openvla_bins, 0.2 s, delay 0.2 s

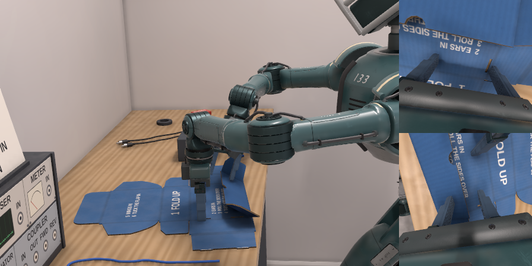R 59 106 1598, -27 96 0, -96 -27 -8, 48. L 5 182 1472, 4 96 28, -1 28 -96, 101. Base. Camera 595, -5 -96 -28

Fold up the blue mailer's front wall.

142 124 127 128 131 114 55 128 128 128 128 128 128 234 128 128 128
